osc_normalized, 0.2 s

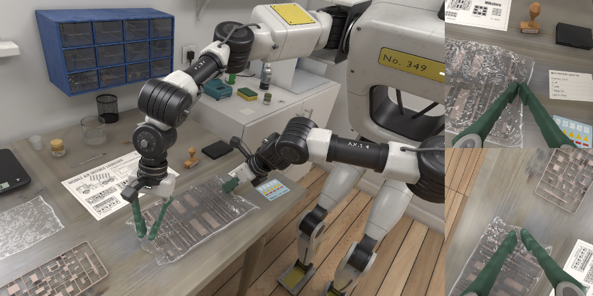R 788 -297 50, 18 11 -98, 57 -82 1, 9. L 488 -294 31, 0 -53 -85, -100 0 0, 1. Camera 1053 113 630, -65 -52 -55, -68 72 12

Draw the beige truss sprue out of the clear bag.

[0.004, -0.001, -0.002, 0.001, 0.003, -0.009, 0.80, 0.000, 0.001, 0.000, 0.000, 0.000, 0.000, 1.00]
